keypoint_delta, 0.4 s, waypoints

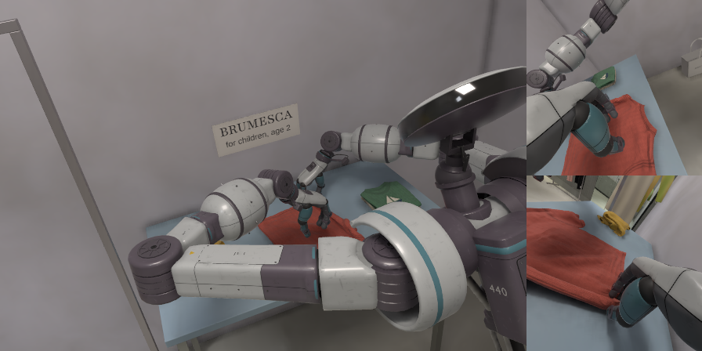R 62 1003 1389, -1 100 -1, -95 -1 -32, 18, tips 21 39 152, 30 77 155, 6 78 154. L 50 890 1075, 0 100 -1, -81 0 -59, 44, tips 21 -26 153, 30 -90 154, 6 -91 155. Base. Camera 1030, -7 53 85, 99 13 0

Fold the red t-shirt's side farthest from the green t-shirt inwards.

R514501505526500509475499491t501486501i500513500m500513500 L500500500504500503496500497t500500500i500500500m500500499 B500500500
